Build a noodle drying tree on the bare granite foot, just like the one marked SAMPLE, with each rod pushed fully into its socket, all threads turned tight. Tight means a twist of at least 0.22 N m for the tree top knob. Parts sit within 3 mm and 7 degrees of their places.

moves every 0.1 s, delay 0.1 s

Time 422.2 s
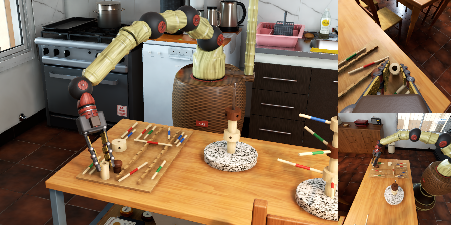C522 R446683579531582452416500446031e487584686

R502491501
R502483501
R502469502
R505459503
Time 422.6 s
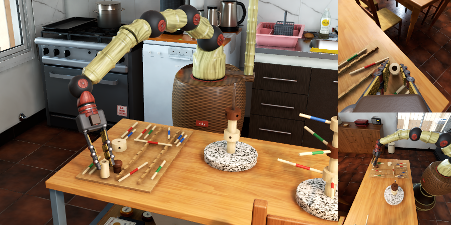C522 R446680579531582451416500446030e487582687

R515453506500498500500
R528455510501496500500
R539461514501494500500
R545466515501493500500
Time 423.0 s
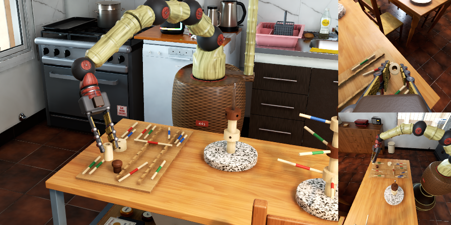C522 R451664581532582452417500444030e492568691

R548471516501493500500
R549471516500492500500
R548471517500492499500
R548471517501492499500
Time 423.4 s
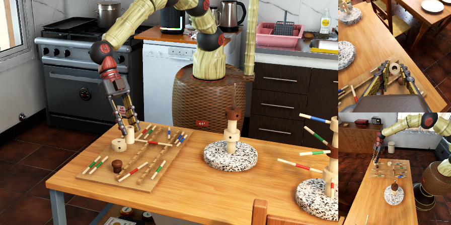C522 R470651587535582455422499437030e503552696

R548471517501493499500
R549471517501493500500
R549470517500493500500
R548470516501492500500
